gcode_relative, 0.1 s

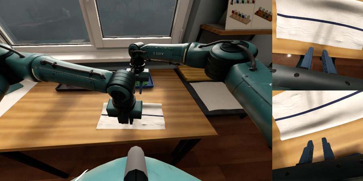R 520 -7 84, -14 0 -99, 9 100 -2, 24. L 341 37 83, 14 1 -99, -8 -100 -2, 24. Base. Head 0 41. Camera 114 0 447, 75 0 -66, 0 -100 0

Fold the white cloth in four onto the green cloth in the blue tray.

T1 G91 G1 X-0.4 Y4.6 Z-0.7 A-0.1 B0.1 C1.2 S23.7
T2 G91 G1 X0.1 Y-2.5 Z0.6 A0.1 B0.4 C1.2 S23.9
